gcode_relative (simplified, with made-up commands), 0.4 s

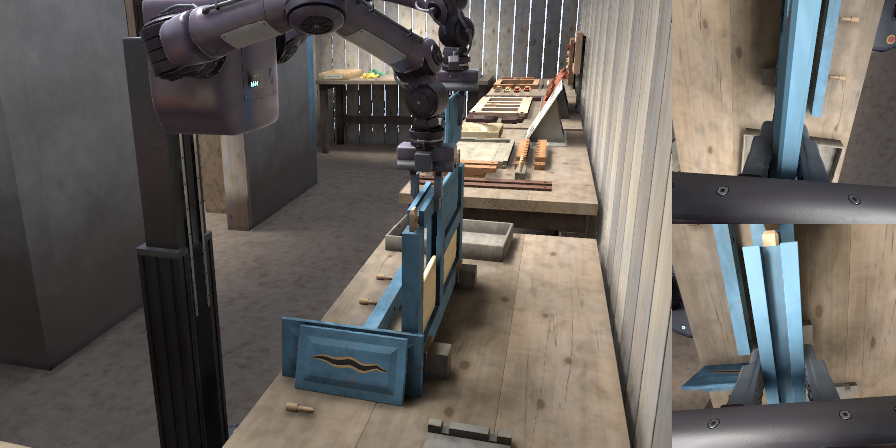R 499 -25 333, 0 3 -100, 100 0 0, 32. L 499 333 448, 0 0 -100, -100 0 0, 18. Base. Camera 724 -1277 692, -30 90 -30, 95 31 -3

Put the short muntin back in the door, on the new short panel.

T1 G91 G1 X0.5 Y1.8 Z-9.7 A-1.1 B-0.2 C0.2 S0.0
T2 G91 G1 X0.0 Y0.0 Z0.0 A0.0 B0.0 C0.0 S0.2
